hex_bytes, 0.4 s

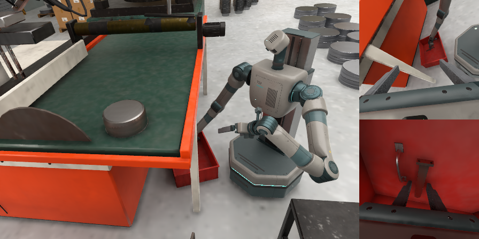R -91 1589 1568, -46 87 -18, 37 0 -93, 47. L 210 809 943, -45 63 63, 89 40 23, 128. Camera 1612, -5 60 80, 100 8 0

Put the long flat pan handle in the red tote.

7738497588008007FFA2181F80E7D983279376A000
